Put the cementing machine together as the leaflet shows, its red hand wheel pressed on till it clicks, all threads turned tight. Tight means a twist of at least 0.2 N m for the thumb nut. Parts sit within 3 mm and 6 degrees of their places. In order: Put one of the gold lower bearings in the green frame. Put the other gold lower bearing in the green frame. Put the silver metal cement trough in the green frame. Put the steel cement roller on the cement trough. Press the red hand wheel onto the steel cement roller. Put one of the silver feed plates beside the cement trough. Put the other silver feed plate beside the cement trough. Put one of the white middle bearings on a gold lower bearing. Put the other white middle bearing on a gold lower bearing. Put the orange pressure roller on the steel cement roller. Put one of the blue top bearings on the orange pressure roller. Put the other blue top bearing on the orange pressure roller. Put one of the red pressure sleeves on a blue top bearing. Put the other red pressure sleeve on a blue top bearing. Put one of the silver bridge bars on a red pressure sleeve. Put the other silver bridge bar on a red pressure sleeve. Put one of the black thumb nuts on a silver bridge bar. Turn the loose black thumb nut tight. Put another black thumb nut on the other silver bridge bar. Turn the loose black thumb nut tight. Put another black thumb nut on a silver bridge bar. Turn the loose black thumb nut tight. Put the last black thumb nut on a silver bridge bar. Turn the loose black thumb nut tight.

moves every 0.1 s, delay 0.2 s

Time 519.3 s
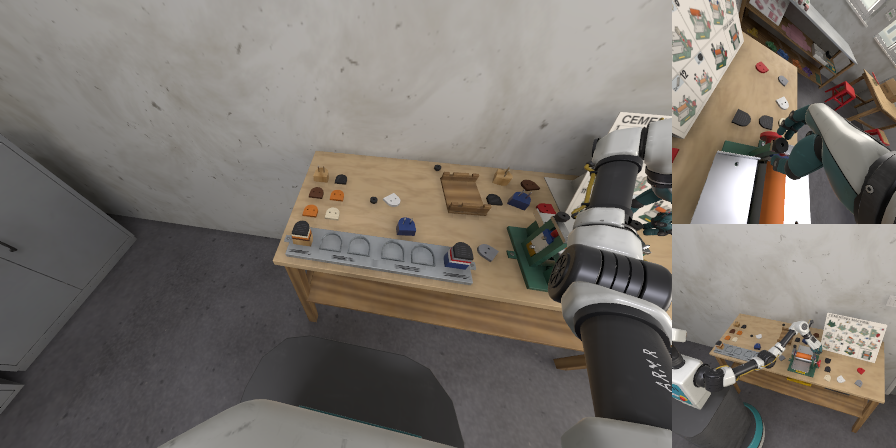C554 R669606326500600500593500463034t515522624i524571625m506572625r490541566l478540559e595585276

R499497499500449500500
R499497499501447500500
R499498499501448501500
R498498499501448501500
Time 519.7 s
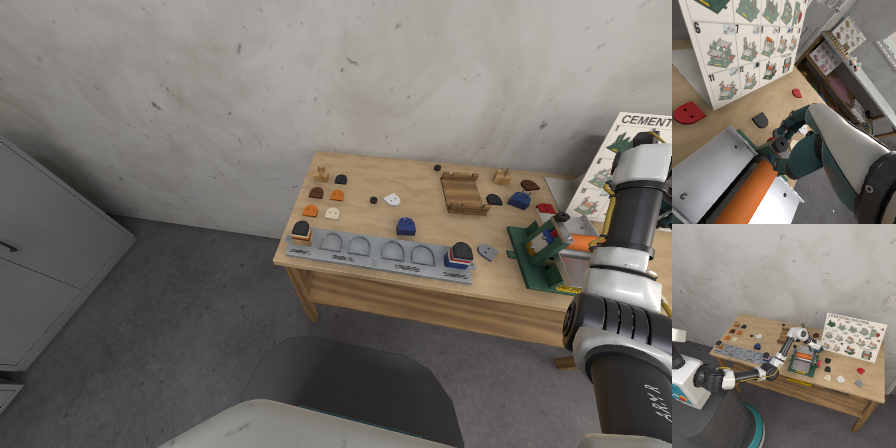C554 R669606326500600499596500526034t515522624i524571625m506572625r490541566l479540559e603594259

R499497500501448501500
R499497500501456500500
R500497499501474500500
hold
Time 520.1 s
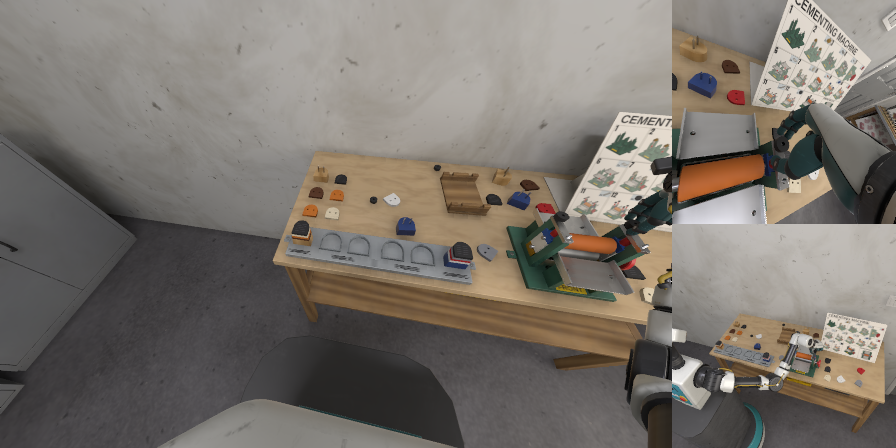C553 R669606326500600499557501582034t515522624i524571625m506572625r490541566l479540559e612589247

hold
R499498499
hold
hold
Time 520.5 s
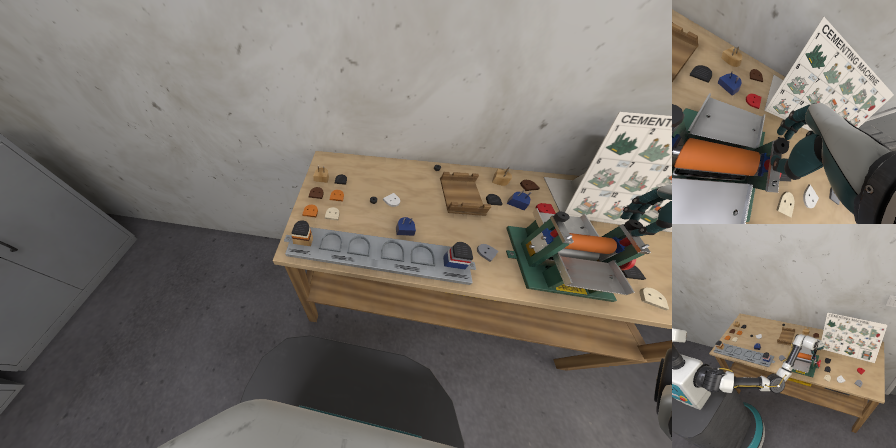C554 R669606326500600500545500589034t515522624i524571625m506572625r490541566l479540559e613588246

hold
hold
R499498498
hold
R499498499
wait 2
